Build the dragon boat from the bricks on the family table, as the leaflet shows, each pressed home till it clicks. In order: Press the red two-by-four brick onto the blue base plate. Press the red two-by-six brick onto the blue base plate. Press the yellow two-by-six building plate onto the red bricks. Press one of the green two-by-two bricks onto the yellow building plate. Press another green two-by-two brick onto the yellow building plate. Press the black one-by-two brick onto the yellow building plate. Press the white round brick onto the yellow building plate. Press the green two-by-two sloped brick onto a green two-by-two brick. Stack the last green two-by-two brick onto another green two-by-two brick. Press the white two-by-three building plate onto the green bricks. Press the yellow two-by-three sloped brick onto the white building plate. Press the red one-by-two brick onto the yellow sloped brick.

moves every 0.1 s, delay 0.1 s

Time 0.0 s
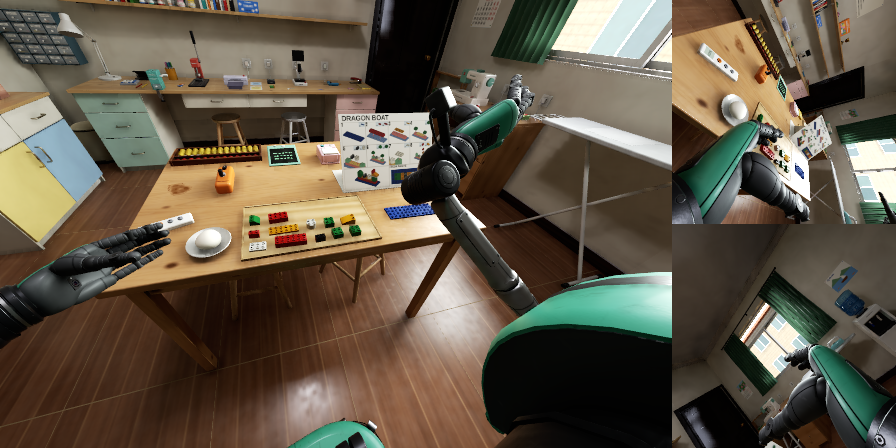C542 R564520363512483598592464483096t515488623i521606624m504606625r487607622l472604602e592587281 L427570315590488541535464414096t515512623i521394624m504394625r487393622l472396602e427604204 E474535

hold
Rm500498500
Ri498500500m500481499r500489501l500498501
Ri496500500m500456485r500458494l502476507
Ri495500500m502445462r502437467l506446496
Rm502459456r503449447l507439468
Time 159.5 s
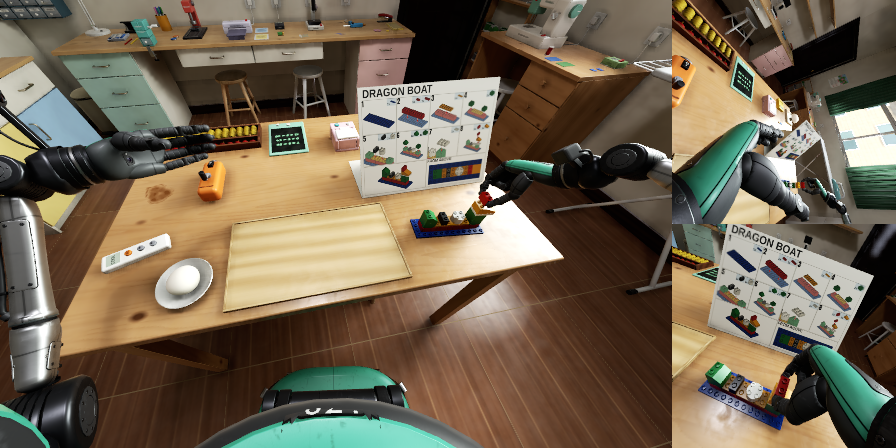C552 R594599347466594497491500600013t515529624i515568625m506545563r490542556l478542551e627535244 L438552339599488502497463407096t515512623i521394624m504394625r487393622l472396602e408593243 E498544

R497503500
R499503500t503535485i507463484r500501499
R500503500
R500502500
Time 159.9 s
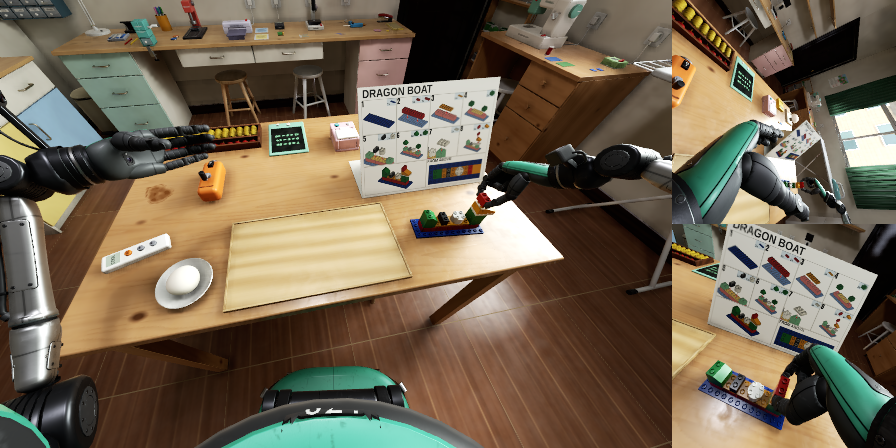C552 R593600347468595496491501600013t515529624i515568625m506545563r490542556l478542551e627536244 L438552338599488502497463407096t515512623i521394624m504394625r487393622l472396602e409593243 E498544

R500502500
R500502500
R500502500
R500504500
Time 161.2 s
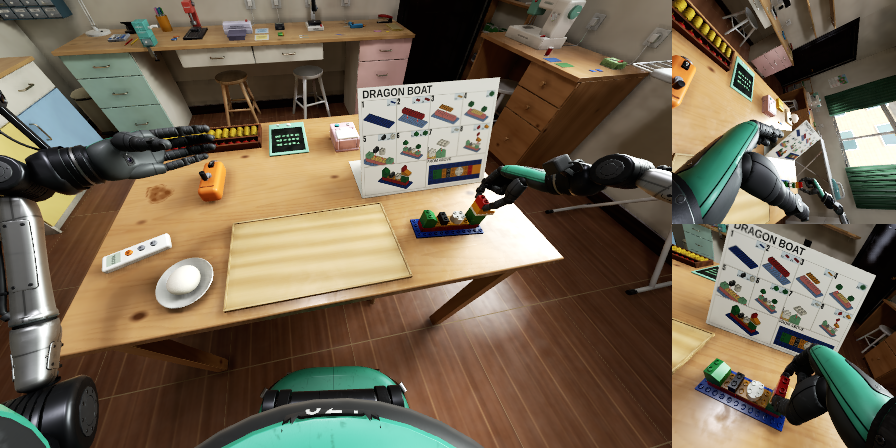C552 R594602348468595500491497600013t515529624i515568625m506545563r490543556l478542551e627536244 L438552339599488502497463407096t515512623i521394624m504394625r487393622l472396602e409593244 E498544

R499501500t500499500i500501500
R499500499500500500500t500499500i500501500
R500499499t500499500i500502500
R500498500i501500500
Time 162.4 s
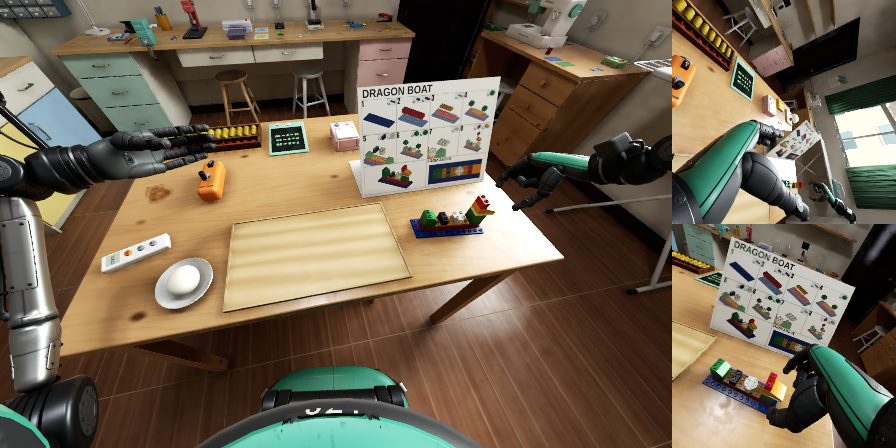C552 R599589341468595500491497600036t515512624i515582625m506544572r490540563l478539556e628529233 L438552338599488502497463407096t515512623i521394624m504394625r487393622l472396602e408593243 E498544

R522482474m500500501e498488473
R519489477r500500501l500500502e498495480
R514489485e498497484
R509493489
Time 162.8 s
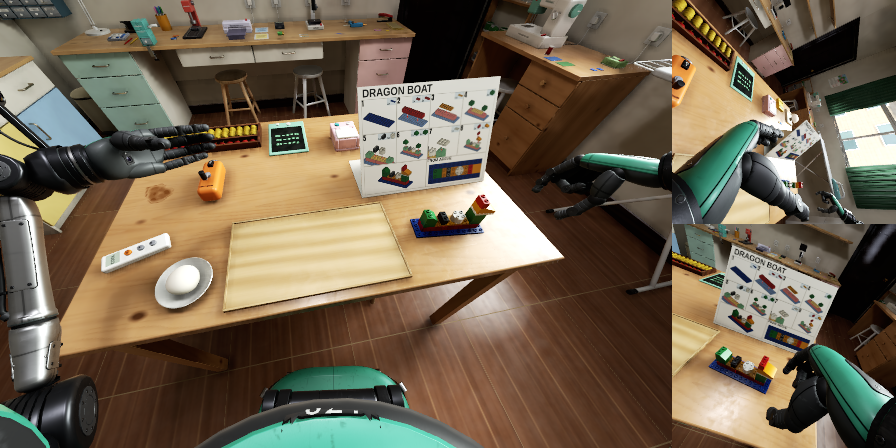C552 R609581329468595500491497600036t515512624i515582625m506543574r490540566l478539558e628525221 L438552338599488502497463407096t515512623i521394624m504394625r487393622l472396602e408593243 E498544

R504497494l501500501
hold
hold
hold
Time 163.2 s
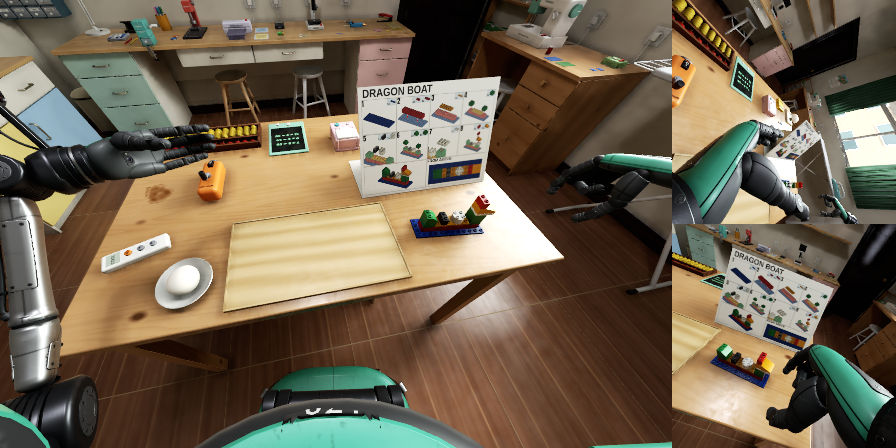C552 R612579325468595499490497600036t515512624i515582625m506543574r490540566l479539559e627525218 L438552338599488502497463407096t515512623i521394624m504394625r487393622l472396602e408593243 E498544

hold
hold
hold
hold
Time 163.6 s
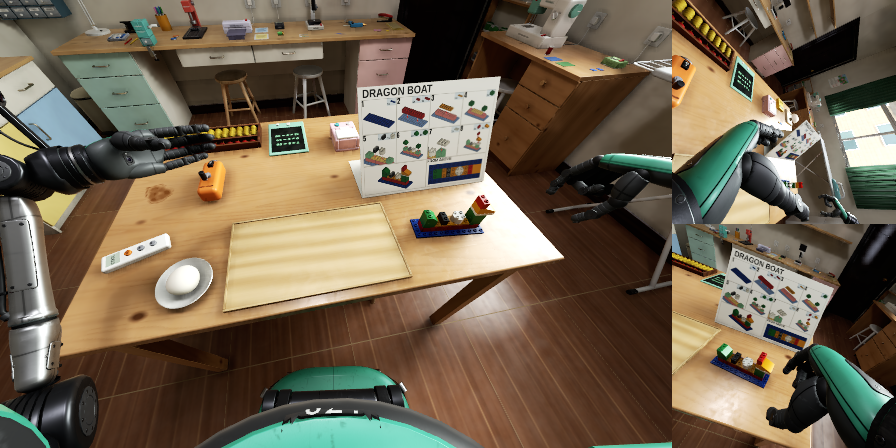C552 R612579325468595499490498600036t515512624i515582625m506543574r490540566l479539560e627525218 L438552338599488502497463407096t515512623i521394624m504394625r487393622l472396602e408593243 E498544

R500500500
hold
hold
hold
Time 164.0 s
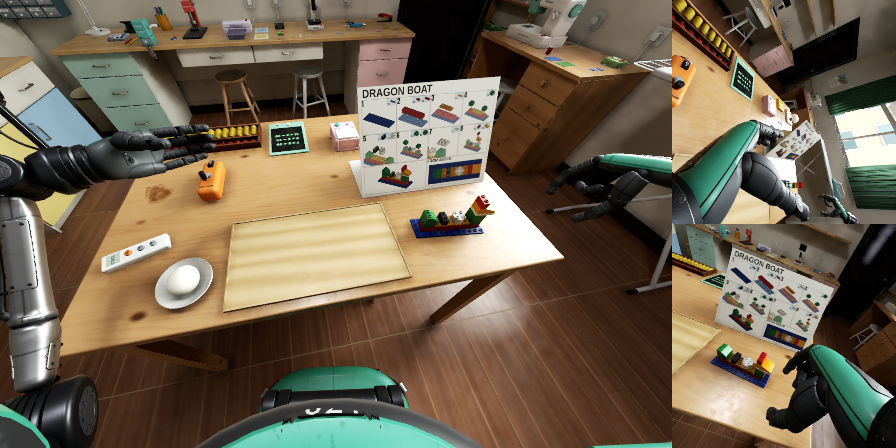C552 R612579325468595499490498600036t515512624i515582625m506543574r490540566l479539560e627525218 L438552338599488502497463407096t515512623i521394624m504394625r487393622l472396602e408593243 E498544

done
